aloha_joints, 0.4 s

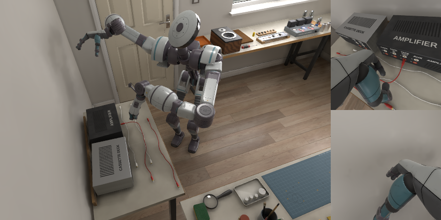R joints 85 108 -11 138 63 -100 129, 493 -536 553, 75 -12 -65, 1 -98 19, 119, tips 21 -14 152, 30 130 154, 6 130 155. L joints 115 14 -85 117 65 -91 106, 540 -205 130, -33 -19 -93, -94 0 34, 12, tips 24 -35 133, 26 -81 135, 9 -54 93. Torso joints 347. Base. Camera 1464 499 1277, -64 -32 -70, -42 91 -4
[2.003, 0.249, -1.482, 2.033, 1.137, -1.589, 1.843, 0.10, 0.024, -0.035, 0.133, 0.026, -0.081, 0.135, 0.009, -0.054, 0.093, 1.484, 1.886, -0.194, 2.410, 1.093, -1.740, 2.248, 1.00, 0.021, -0.014, 0.152, 0.030, 0.130, 0.154, 0.006, 0.130, 0.155, 0.347, 0.000, 0.000, 0.000]

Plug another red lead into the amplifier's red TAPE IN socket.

[2.027, 0.336, -1.542, 2.206, 1.013, -1.521, 1.655, 0.10, 0.023, -0.035, 0.133, 0.026, -0.081, 0.135, 0.009, -0.055, 0.092, 1.479, 1.886, -0.185, 2.408, 1.094, -1.743, 2.247, 1.00, 0.021, -0.014, 0.152, 0.030, 0.130, 0.154, 0.006, 0.130, 0.155, 0.346, 0.000, 0.000, 0.000]
